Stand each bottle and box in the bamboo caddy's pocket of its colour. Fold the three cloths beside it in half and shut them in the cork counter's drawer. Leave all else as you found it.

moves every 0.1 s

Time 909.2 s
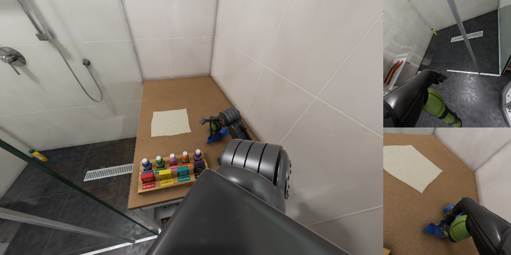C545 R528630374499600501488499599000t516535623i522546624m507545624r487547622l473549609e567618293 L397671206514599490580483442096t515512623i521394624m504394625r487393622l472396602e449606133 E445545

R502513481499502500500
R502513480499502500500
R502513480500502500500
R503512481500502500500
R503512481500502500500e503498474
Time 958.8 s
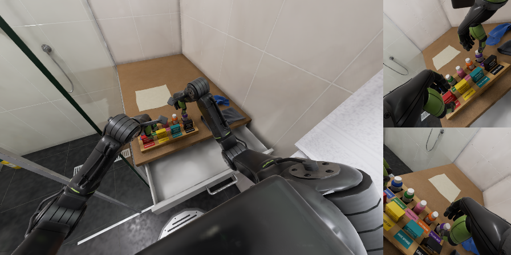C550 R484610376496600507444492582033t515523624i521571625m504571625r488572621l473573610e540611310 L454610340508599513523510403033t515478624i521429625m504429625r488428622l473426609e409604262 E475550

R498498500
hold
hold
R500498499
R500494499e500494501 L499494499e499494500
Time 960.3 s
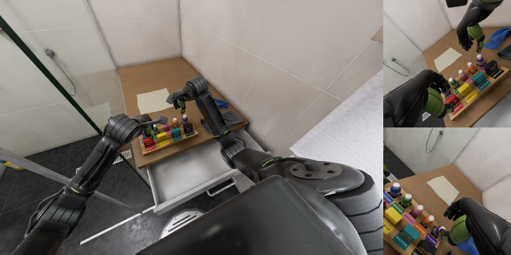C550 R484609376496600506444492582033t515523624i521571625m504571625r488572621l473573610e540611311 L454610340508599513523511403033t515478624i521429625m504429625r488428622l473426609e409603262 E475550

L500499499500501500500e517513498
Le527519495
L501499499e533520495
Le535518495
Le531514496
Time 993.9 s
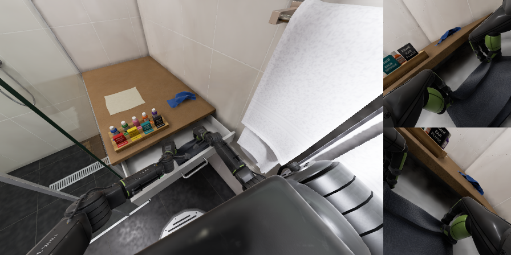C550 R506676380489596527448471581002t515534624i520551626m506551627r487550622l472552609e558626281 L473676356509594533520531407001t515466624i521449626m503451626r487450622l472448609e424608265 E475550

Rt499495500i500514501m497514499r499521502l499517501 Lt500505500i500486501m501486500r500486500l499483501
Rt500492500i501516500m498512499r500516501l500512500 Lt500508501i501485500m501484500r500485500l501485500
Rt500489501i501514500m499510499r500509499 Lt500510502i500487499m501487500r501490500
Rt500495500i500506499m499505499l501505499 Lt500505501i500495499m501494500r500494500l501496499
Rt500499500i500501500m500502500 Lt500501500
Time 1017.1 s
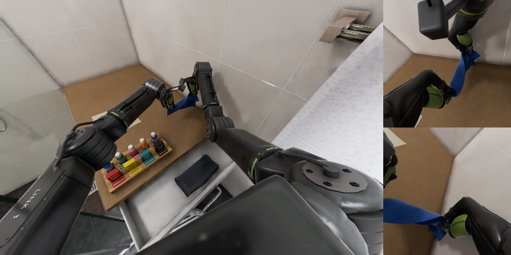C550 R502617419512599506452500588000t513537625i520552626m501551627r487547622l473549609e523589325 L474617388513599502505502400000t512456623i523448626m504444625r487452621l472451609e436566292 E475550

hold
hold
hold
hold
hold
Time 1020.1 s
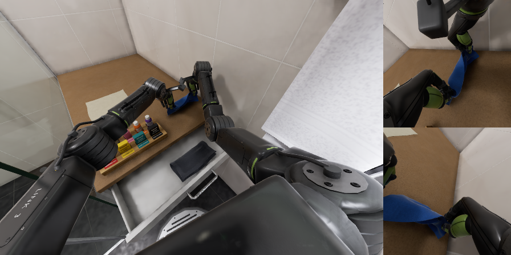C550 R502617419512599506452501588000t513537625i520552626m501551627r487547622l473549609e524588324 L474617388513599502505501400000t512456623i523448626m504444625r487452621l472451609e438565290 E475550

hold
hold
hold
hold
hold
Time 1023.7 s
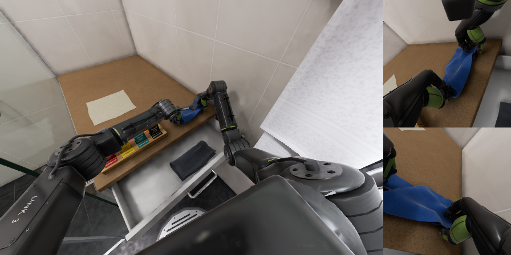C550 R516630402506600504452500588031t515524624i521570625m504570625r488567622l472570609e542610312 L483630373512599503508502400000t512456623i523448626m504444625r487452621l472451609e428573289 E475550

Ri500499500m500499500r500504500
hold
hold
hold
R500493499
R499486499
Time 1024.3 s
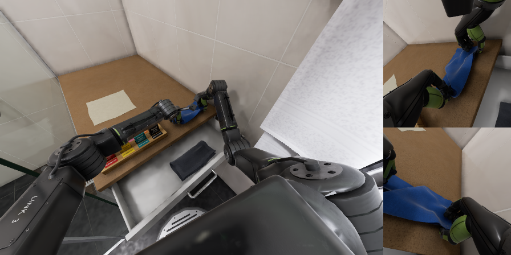C550 R516628402506600504452500588030t515524624i521569625m504569625r488569622l473571609e542609312 L483630373512599503508502400000t512456623i523448626m504444625r487452621l472451609e428573289 E475550

R497480501
R495478503
R491479507
R487482511
R485484514500500499500
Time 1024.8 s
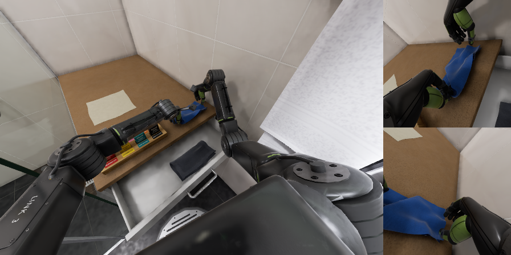C550 R511618406506600503452500588030t515524624i521569625m504569625r488569622l473571609e539603318 L483630373512599503508502400000t512456623i523448626m504444625r487452621l472451609e428573289 E475550

R485486514
R488488511501500499500
R492491507
R496495503
hold
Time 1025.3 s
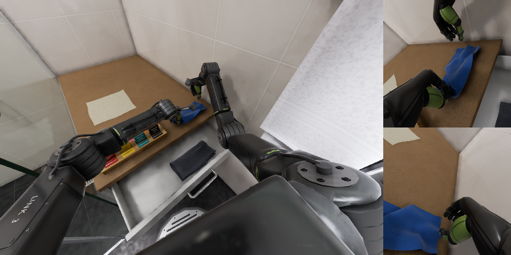C550 R507614411508600504452500588030t515524624i521569625m504569625r488569622l473571609e535597323 L483630373512599503508502400000t512456623i523448626m504444625r487452621l472451609e428573289 E475550

hold
R499498498
Lt506480490i497513494m501504497r500496501l499495500
Lt504501498i498497499m500495499r499486501l499488501
Lt503517501i499486500m500489500r500484501l500482500
Lt505520502i499484500m500489501r501489499
Lt503518502i500486499r501492499l501494499
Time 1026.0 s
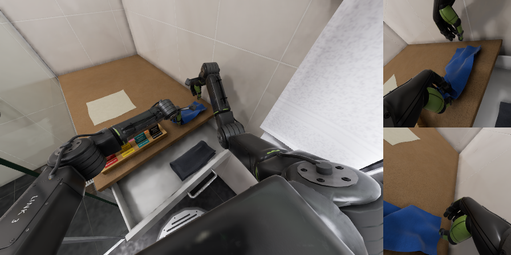C550 R507614411508600504452500588030t515524624i521569625m504569625r488569622l473571609e535597323 L483630373512599503508502400018t515468624i521437626m504434625r487437622l472434610e428573289 E475550

Lt501507500i500495499r500495499l501495500
Lt500501500r500496500
Ll500497500
Lm500501500
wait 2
Rt500496500i500504500m500504500r500504500l500504500 L500491499t499504500i500496501m500496500r500496500l500496500
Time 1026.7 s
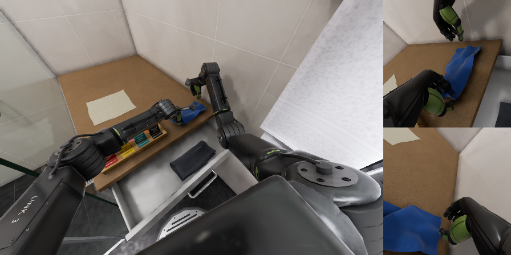C550 R507614411508600504452500588030t515524624i521569625m504569625r488569622l473571609e535597323 L483630373512599503508502400028t516475624i521432625m504432625r487432621l472430609e428573289 E475550

L499483499m500495500
R500499499 L498476500i500497500
L496471502t500501500m500499500
R499500500r500501500 L493470505
R499502500 L491471508
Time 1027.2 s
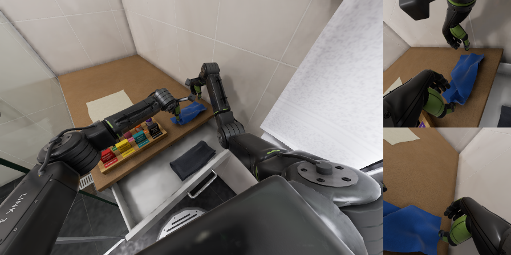C550 R507615412508600504452500588037t515521624i521573625m504573625r488573622l473575609e535597323 L482618374512599503508502400036t515478624i521428625m504427625r487428621l472426609e426567290 E475550

R498503500 L489472509
R498503499 L489473510e501479503
R496502498500500500500 L487473510e501474504
R493502496 L484474510e501479503
R488503492499501501500e498502498 L480479510501500500500
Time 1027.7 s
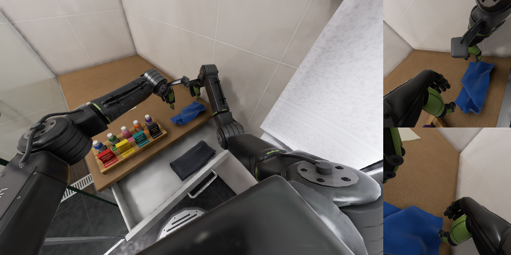C550 R505617411507600504452500588038t515520624i521573625m504573625r488574622l473575609e534597322 L475604381512599503508502400036t515479624i521428625m504428625r487428621l472426609e426556291 E475550

R483504489e501503498 L477484511502500500500
R480505487499501501500e502503497 L475485511
R479506485499501502500e502504497 L474487510501500500500
R478504485499501502500e501503498 L474486510502500500500
R479505486498502501500e500502499 L475487510
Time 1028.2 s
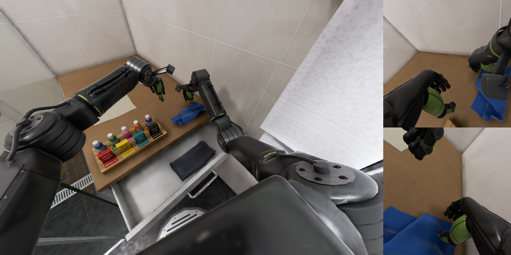C550 R494620405505600502453501589038t515520624i521573625m504573625r488574622l473575609e535600320 L462596388512599505508504400036t515479624i521428625m504428625r487428621l472426609e424553291 E475550

R483503489e498501499 L481489507
R489501492 L487492504501500500500
R494500495500500501500 L493495501
hold
hold
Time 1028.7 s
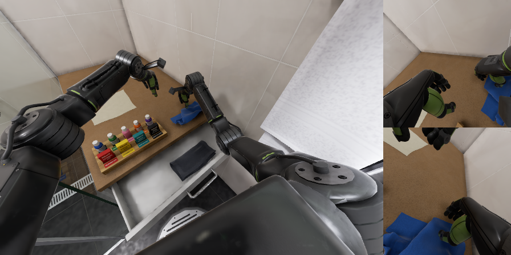C550 R489622402504600500455502589038t515520624i521573625m504573625r488574622l473575609e535601320 L456593391512599506508505400036t515479624i521428625m504428625r487428621l472426609e425551291 E475550

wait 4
R500499498 L499500498
hold
hold
hold
R499502499500499500500
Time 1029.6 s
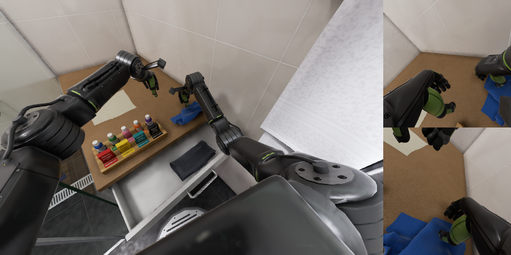C550 R489622402504600500455501589038t515520624i521573625m504573625r488574622l473575609e535601320 L456593391512599506508505400036t515479624i521428625m504428625r487428621l472426609e425552291 E475550

R498507499
R498513499499499500500
R497515499499498500500e502499500
R497513499500498499500e505498502
R499508499e505498502
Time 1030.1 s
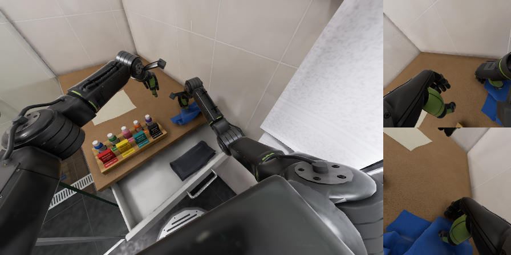C550 R488629402505600499452503588038t515520624i521573625m504573625r488574622l473575609e536601319 L456593391512599506508505400036t515479624i521428625m504428625r487428621l472426609e425552291 E475550

R499503498500499500500
hold
R500499499
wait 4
R500500498
hold
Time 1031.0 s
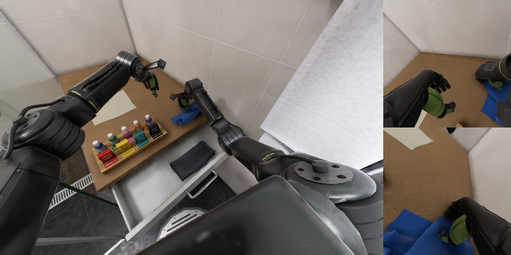C550 R488630402504600499451503587038t515520624i521573625m504573625r488574622l473575609e537601319 L456594391512599506508505400036t515479624i521428625m504428625r487428621l472426609e425552291 E475550

R500501499
hold
R499500498
R499500498
R500501498
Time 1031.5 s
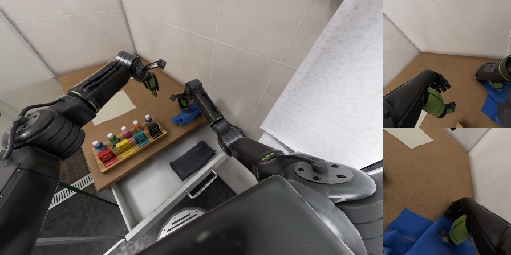C550 R488631402504600499451503587038t515520624i521573625m504573625r488574622l473575609e537602319 L456593391512599506508505400036t515479624i521428625m504428625r487428621l472426609e425552291 E475550

R500501499
R500501499
hold
hold
Rt500505500i500496500m500495500r500495500l500495500
hold
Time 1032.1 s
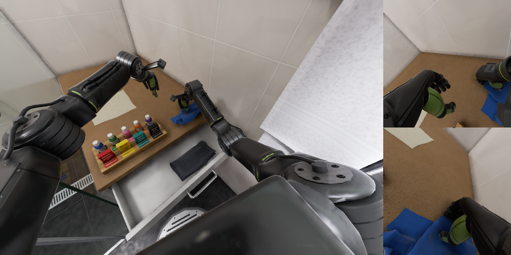C550 R488632402504600499451503587036t515521624i521572625m504572625r488573622l473574609e537602319 L456593391512599506508505400036t515479624i521428625m504428625r487428621l472426609e425552292 E475550

Rt500505500m500495500r500495500l500495500
Rt500504500i500496500m500495500r500495500l500495500
Rt500504500i500496500m500495500r500495500l500495500
R500501498t500505500i500495500m500495500r500495500l500495500
Rt500505500i500495500m500495500r500495500l500495500
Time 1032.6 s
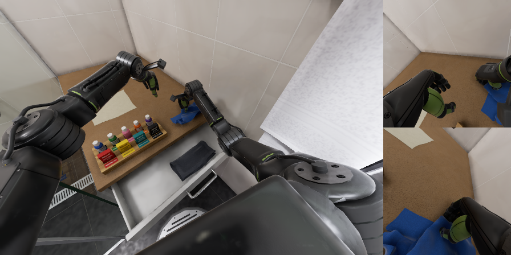C550 R488632402504600500451502587024t515527624i521569625m504564625r488565622l473566609e537602319 L456593391512599506508505400036t515479624i521428625m504428625r487428621l472426609e425552292 E475550

Rt500505500i500494500m500495500r500495500l500495500
Rt500505500i500493500m500495500r500495500l500495500
Rt500505500i500492499m500495500r500495500l500495500
Rt500505500i500491499m500495500r500495500l500495500
Rt500506500i500492499m500494500r500495500l500495500
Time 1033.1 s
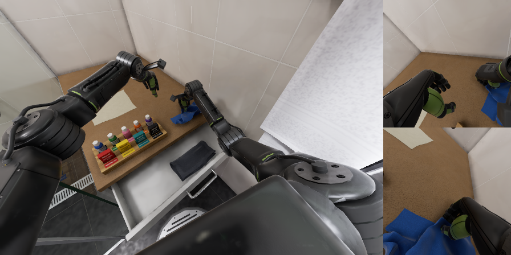C550 R488632403504600500452502587010t515534625i521562626m504556626r488556622l473557609e537602319 L456593391512599506508505400036t515479624i521428625m504428625r487428621l472426609e425552292 E475550

Rt500506500i500493500m500494500r500495500l500495500
Rt500507500i500494500m500494500r500495500l500495500
R500501499t500508499i500494499m500494499r500494500l500495500
Rt500506499i500493499
R500501499t500504498i500494499
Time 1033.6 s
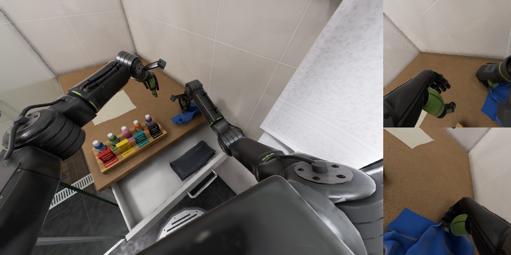C550 R488632403504600499451503587000t515538626i521553626m504549626r488548622l473550609e537602319 L456593391512599506508505400036t515479624i521428625m504428625r487428621l472426609e425552292 E475550

Ri500494498
Rt501515495i499494497m501496498
Rt503528489i499488495m501493496
R500500498t505539481i498482491m501490494
R500500499t505538481
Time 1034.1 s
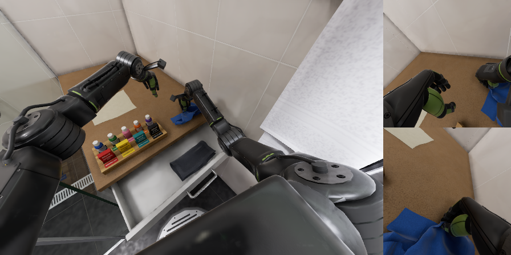C550 R488632402505600499451503587000t515539625i522551626m504549626r488547622l473549609e537602319 L456593391512599506508505400036t515479624i521428625m504428625r487428621l472426609e425552292 E475550

hold
hold
hold
hold
R500501499
hold
hold
hold
L500499498
hold
hold
R500500499
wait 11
R500493498
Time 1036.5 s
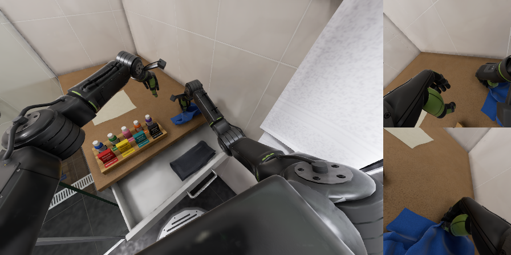C550 R488632403504600499451503587000t515540625i521552626m505549626r488547622l473549609e537602319 L456593391512599506508505400036t515479624i521428625m504428625r487428621l472426609e425552292 E475550

R501487497
R502479496
R503474495
R503471493501501501500
R504472492
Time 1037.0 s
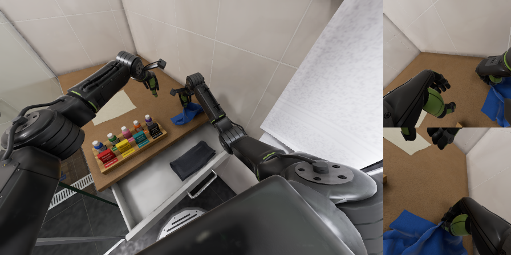C550 R489621400504600500452502588000t515540625i521552626m505549626r488547622l473549609e538600320 L456593391512599506508505400036t515479624i521428625m504428625r487428621l472426609e425552291 E475550

R507474491501502500500
R508475490501502500500
R507481491501502501500
R504486493
hold
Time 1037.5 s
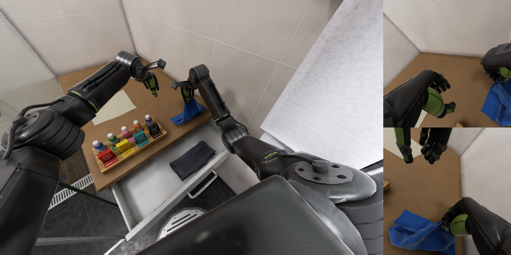C550 R493611396503600502455500589000t515540625i521552626m505549626r488547622l473549609e540600321 L456593391512599506508505400036t515479624i521428625m504428625r487428621l472426609e424552291 E475550

R500497498
hold
hold
hold
hold
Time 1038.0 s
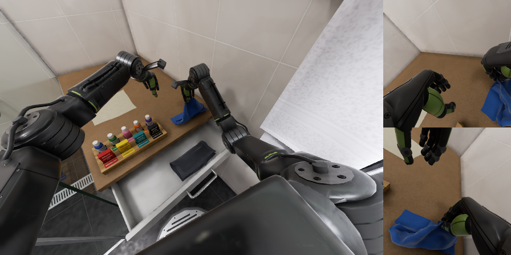C550 R493610396503600501455500589000t515540625i521552626m505549626r488547622l473549609e541600321 L456593391512599506508505400036t515479624i521428625m504428625r487428621l472426609e425552291 E475550

hold
hold
hold
hold
hold
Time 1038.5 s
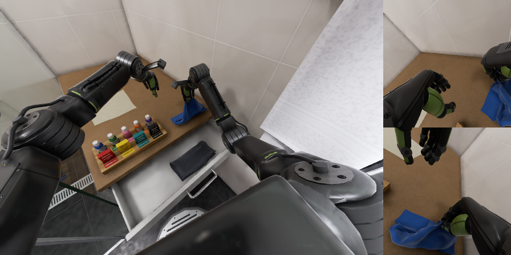C550 R493610396503600501455500589000t515540625i521552626m505549626r488547622l473549609e541600321 L456593391512599506508505400036t515479624i521428625m504428625r487428621l472426609e425552291 E475550

hold
hold
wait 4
R499498499e494501499
Re490502497
hold
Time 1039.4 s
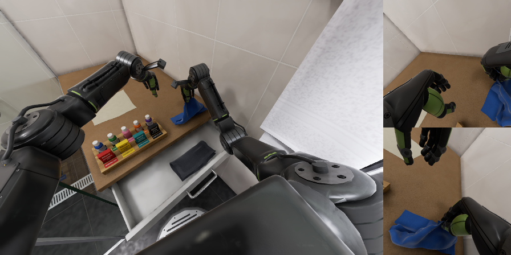C550 R493610396503600501455500589000t515540625i521552626m505549626r488547622l473549609e538601320 L456593391512599506508505400036t515479624i521428625m504428625r487428621l472426609e425552291 E475550

hold
hold
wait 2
R500499498
R502503495
R507510490500501500500e502512490
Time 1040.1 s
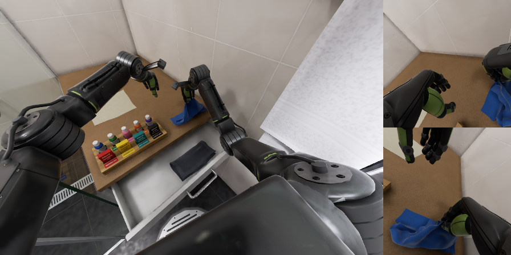C550 R494612395503600501455500589000t515540625i521552626m505549626r488547622l473549609e539602319 L456594391512599506508505400036t515479624i521428625m504428625r487428621l472426609e425552291 E475550

R513518483e505521482
R518524477501502500500e509526475
R523527474501503499500e512527470
R525525473500503499500e512525469
R523521475500503499500e511520472
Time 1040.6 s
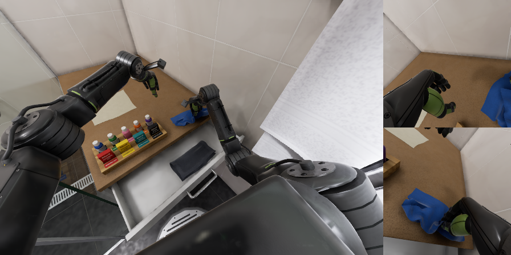C550 R505625383503600502459500591000t515540625i521552626m505549626r488547622l473549609e544615305 L456593391512599506508505400036t515479624i521428625m504428625r487428621l472426609e424552292 E475550

R518514481500503498500e509513479
R510507489e505506489
hold
R500499498
hold
hold
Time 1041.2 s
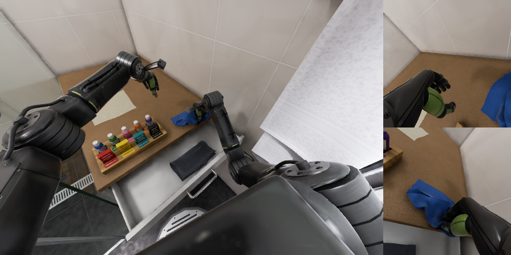C550 R509628379505600502461500592000t515540625i521552626m505549626r488547622l473549609e546619299 L456594391512599506508505400036t515479624i521428625m504428625r487428621l472426609e425552292 E475550

hold
R500499499t504534483i498483492m500490494r500501500l499501500
R501501498t502518491i499494496m500500497r499508500l499506501
R502501497t500495498i500513501m500509498r500515501l499518501
R501501497t500483500i499516500m501515500r499521500l500519500
R501501497t500479501i499516500m501519501r500516500
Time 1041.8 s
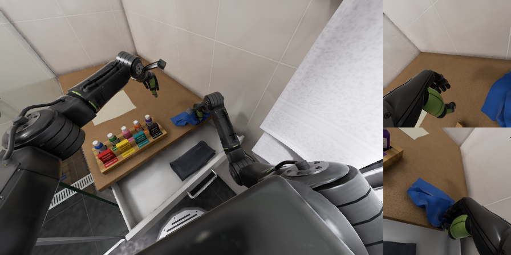C550 R510629378505600502461500592009t515537623i521562626m504558624r487562622l472565610e547620298 L456594391512599506508505400036t515479624i521428625m504428625r487428621l472426609e425552292 E475550

R501501497t500486501i500508499m500513501l501507499
Rt500496500m500506500l500504500
hold
Rl500501500
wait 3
R500492499
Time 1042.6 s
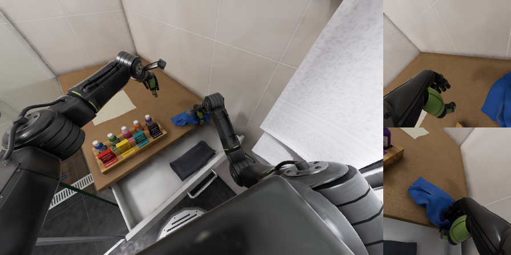C550 R510630378505600502461500592032t515524624i521570625m504570625r487571622l473572609e547620297 L456594391512599506508505400036t515479624i521428625m504428625r487428621l472426609e425552292 E475550

R500485499
R500477501
R501473502
R502472504
R502473505
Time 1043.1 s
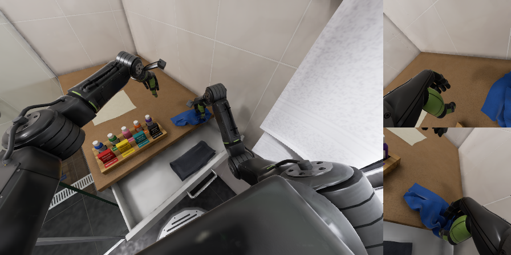C550 R511619379505600502461500592032t515524624i521570625m504570625r487571622l473572609e546616304 L456594391512599506508505400036t515479624i521428625m504428625r487428621l472426609e425552292 E475550

R501478504
R501485503
R500492501
R500497500
hold
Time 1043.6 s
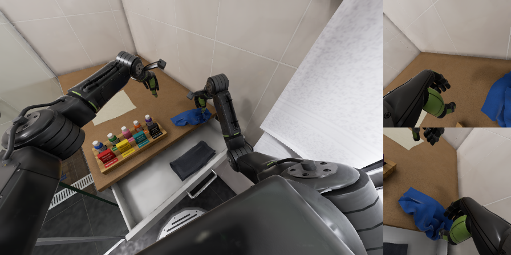C550 R511612381505600502461500592032t515524624i521570625m504570625r487571622l473572609e545613308 L456594391512599506508505400036t515479624i521428625m504428625r487428621l472426609e425552292 E475550

hold
B501500500
B507502500
B516505500
B520507500
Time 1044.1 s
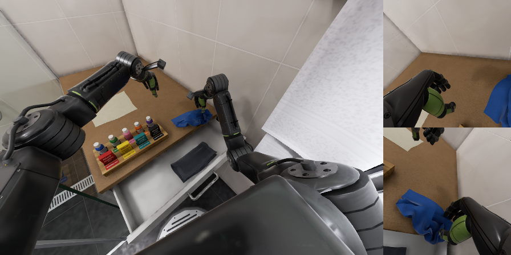C549 R511612382505600502461500592032t515524624i521570625m504570625r487571622l473572609e545613308 L455593392512599506508505400036t515479624i521428625m504428625r487428621l472426609e424552292 E475550

B516506500
hold
L503495494501500501500
L505493493
hold
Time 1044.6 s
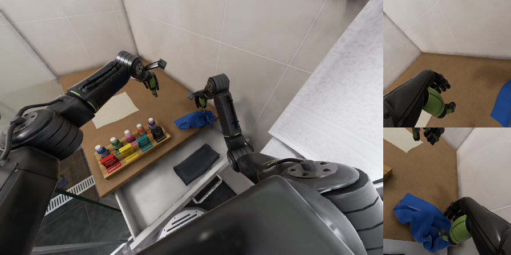C550 R511612381505600502461500592032t515524624i521570625m504570625r487571622l473572609e545613308 L456593391511599507508506401036t515479624i521428625m504428625r487428621l472426609e423552292 E475550

R498500501500500500500
hold
hold
hold
R501498497
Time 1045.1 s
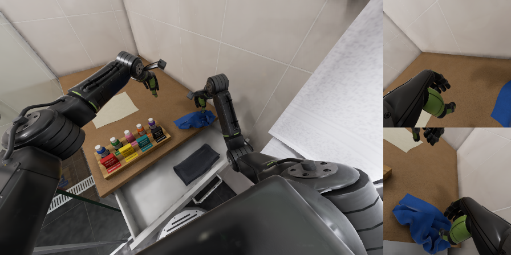C550 R511612381505600502461500592032t515524624i521570625m504570625r487571622l473572609e545613308 L456594391512599506508505400036t515479624i521428625m504428625r487428621l472426609e425552291 E475550

hold
R500498499
R500496500501499501500e496500500
R504493501503497503500e492503497
R510491501504496504500e487505493
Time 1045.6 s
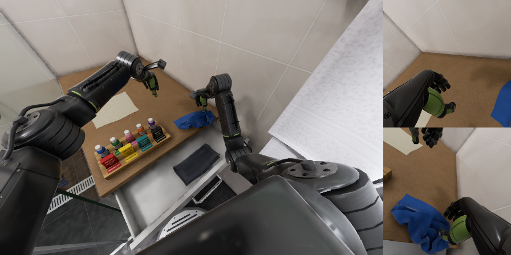C550 R513610382502600505458496591032t515524624i521570625m504570625r487571622l473572609e544614307 L456593391511599506508505400036t515479624i521428625m504428625r487428621l472426609e425552291 E475550

R515492500506496505500e483506490
R520494499507496505500e481507487
R525498497507497504500e480507487
R527502496506498503500e481506487
R526506495505499501500e483504488
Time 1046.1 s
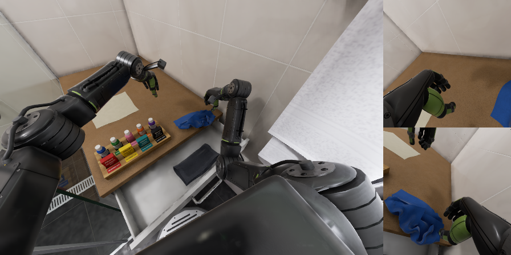C550 R525610382493598517454482587032t515524624i521570625m504570625r487571622l473572609e534617301 L456593391511599506508505400036t515479624i521428625m504428625r487428621l472426609e425552292 E475550

R521507494504500500500e487503490
R514505495503500500500e492502493
R506501497e496501498
hold
hold
